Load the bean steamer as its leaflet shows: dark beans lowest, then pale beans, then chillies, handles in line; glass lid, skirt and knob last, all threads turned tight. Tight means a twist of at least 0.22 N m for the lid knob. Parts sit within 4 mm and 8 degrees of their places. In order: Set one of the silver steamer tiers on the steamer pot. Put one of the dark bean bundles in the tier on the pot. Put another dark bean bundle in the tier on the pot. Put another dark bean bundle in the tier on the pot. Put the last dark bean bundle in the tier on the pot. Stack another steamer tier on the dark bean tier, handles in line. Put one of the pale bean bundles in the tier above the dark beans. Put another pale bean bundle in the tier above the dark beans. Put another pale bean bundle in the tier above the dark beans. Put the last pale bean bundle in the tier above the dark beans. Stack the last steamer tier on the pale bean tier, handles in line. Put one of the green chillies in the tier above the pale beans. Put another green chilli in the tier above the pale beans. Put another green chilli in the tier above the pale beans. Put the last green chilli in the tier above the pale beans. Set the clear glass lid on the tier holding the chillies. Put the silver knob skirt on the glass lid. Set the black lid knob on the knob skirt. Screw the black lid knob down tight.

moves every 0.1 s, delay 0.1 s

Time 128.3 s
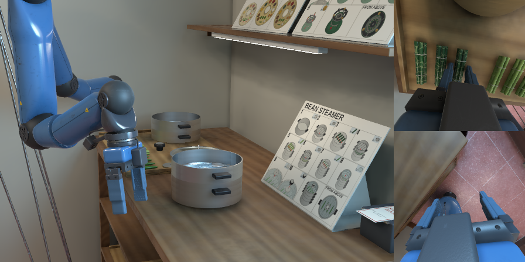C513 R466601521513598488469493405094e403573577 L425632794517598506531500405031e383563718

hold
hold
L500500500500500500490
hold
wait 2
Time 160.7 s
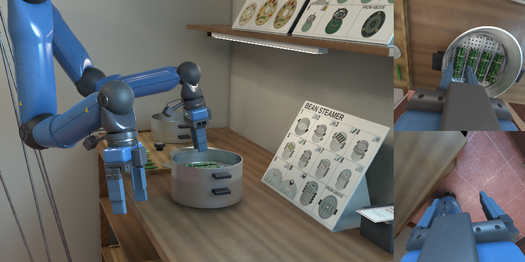C513 R466601521513598488469493405094e403573577 L504601645517598505533499405031e418555665

hold
hold
hold
L497499510500501500500
L494499522
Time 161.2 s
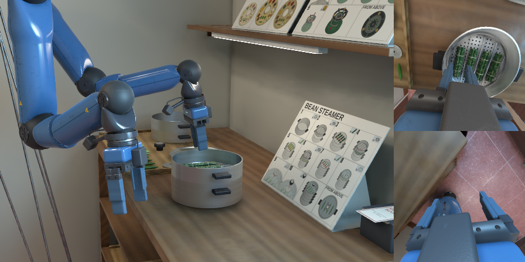C513 R466601521513598488468493405094e403573577 L504601645517598505532500405031e418555666

L491499535500501500500
L489499545500502500500
L488499549500507502500
L488499549501511503500
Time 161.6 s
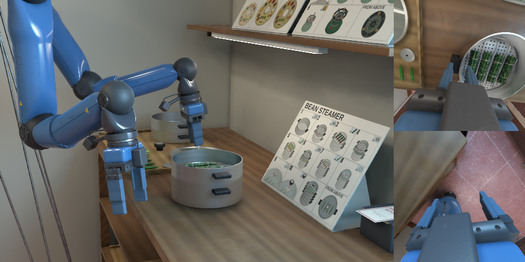C513 R466601521513598488469493405094e403573577 L500600659517598505530499405031e414559671

L487500549501512503500
L487500549501512503500
L487500550501511503500
L487499551500509502500
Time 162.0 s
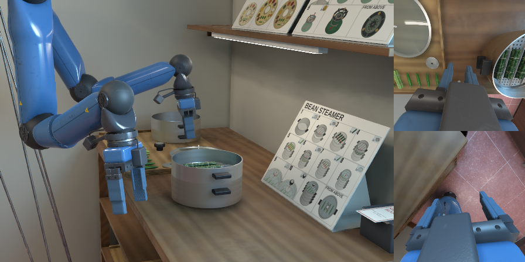C513 R466601521513598488469493405094e403573577 L494600681513599503513501401031e409562680

L487500552500508502500
L487499552501508502500
L487499551501508502500
L487500550500508502500
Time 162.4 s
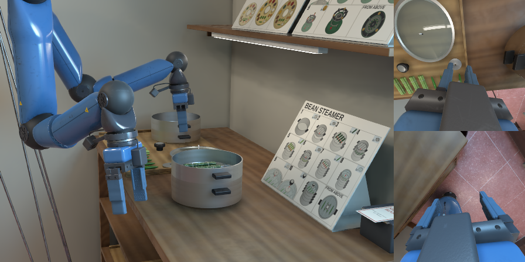C513 R466601521513598488469493405094e403573577 L488600704510599501499501400031e407563688

L487500551500508502500
L487499551501508502500
L487499551501508502500
L487499551501509502500
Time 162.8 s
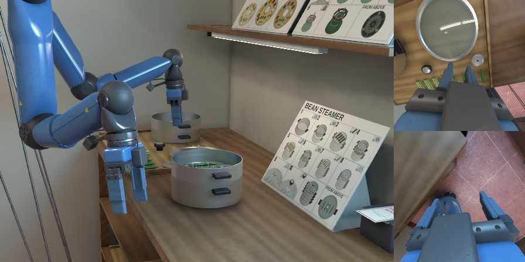C513 R466601521513598488469493405094e403573577 L483600726508600500487501401031e406562697

L487499551501509502500
L487500551501508502500
L487499551501508502500
L487499551500508502500
